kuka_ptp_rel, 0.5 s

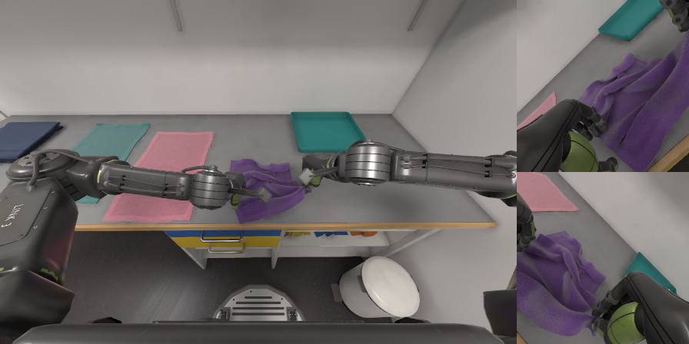R joints 93 57 -95 135 51 -71 72, 415 -145 937, 4 2 -100, 97 25 5, 0, tips 17 35 123, 22 48 125, 4 45 124, -13 47 122, -28 49 110. L joints 81 35 -94 132 41 -88 91, 393 61 884, 0 0 -100, -99 14 0, 39, tips 14 -19 124, 22 -74 126, 4 -73 125, -13 -74 122, -27 -76 109. Torso joints 380. Base. Head 0 49. Camera 101 -1 1346, 66 0 -75, 0 -100 0

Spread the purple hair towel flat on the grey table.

R: PTP_REL {A1 -1.98, A2 1.08, A3 -2.96, A4 -0.91, A5 -2.23, A6 2.84, A7 -1.09}
L: PTP_REL {A1 -4.41, A2 -4.04, A3 -2.56, A4 -1.93, A5 -5.41, A6 -3.05, A7 5.34}
L: GRIP(37.8)
L: SET_thumb({thumb_x 0.8, thumb_y -0.9, thumb_z 0.9})
L: SET_index({index_x -1.3, index_y 1.3, index_z -0.4})
SET_torso({t1 2.0})
